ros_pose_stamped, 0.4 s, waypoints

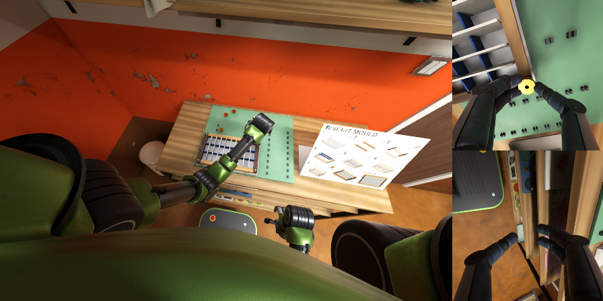R 189 -221 831, 38 0 -93, 93 0 38, 31, tips 0 -25 145, 12 23 147, -12 23 146. L 564 -93 886, 0 1 -100, 93 -37 0, 16, tips 0 18 145, 12 -16 146, -12 -15 146. Base. Camera 94 11 1614, 45 8 -89, 18 -98 0
right_pose: {position: {x: 0.1888, y: -0.2211, z: 0.8307}, orientation: {x: 0.694, y: 0.694, z: 0.136, w: 0.137}}
right_gripper: {position: 0.0310}
right_thumb: {thumb_x: 0.0000, thumb_y: -0.0248, thumb_z: 0.1453}
right_index: {index_x: 0.0115, index_y: 0.0233, index_z: 0.1468}
right_middle: {middle_x: -0.0115, middle_y: 0.0234, middle_z: 0.1465}
left_pose: {position: {x: 0.5645, y: -0.0933, z: 0.8864}, orientation: {x: -0.826, y: -0.563, z: -0.003, w: 0.003}}
left_gripper: {position: 0.0163}
left_thumb: {thumb_x: 0.0000, thumb_y: 0.0180, thumb_z: 0.1446}
left_index: {index_x: 0.0115, index_y: -0.0156, index_z: 0.1461}
left_middle: {middle_x: -0.0115, middle_y: -0.0153, middle_z: 0.1462}
base: {forward: 0.0000, left: 0.0000, turn_left: 0.000}

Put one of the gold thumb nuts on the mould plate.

right_pose: {position: {x: 0.1890, y: -0.2213, z: 0.8305}, orientation: {x: 0.694, y: 0.694, z: 0.136, w: 0.137}}
right_gripper: {position: 0.0314}
right_thumb: {thumb_x: 0.0000, thumb_y: -0.0248, thumb_z: 0.1449}
right_index: {index_x: 0.0115, index_y: 0.0235, index_z: 0.1470}
right_middle: {middle_x: -0.0115, middle_y: 0.0239, middle_z: 0.1471}
left_pose: {position: {x: 0.5653, y: -0.0938, z: 0.8877}, orientation: {x: -0.829, y: -0.560, z: -0.001, w: 0.000}}
left_gripper: {position: 0.0183}
left_thumb: {thumb_x: 0.0000, thumb_y: 0.0196, thumb_z: 0.1447}
left_index: {index_x: 0.0115, index_y: -0.0175, index_z: 0.1462}
left_middle: {middle_x: -0.0115, middle_y: -0.0172, middle_z: 0.1464}
base: {forward: 0.0000, left: -0.0002, turn_left: 0.000}
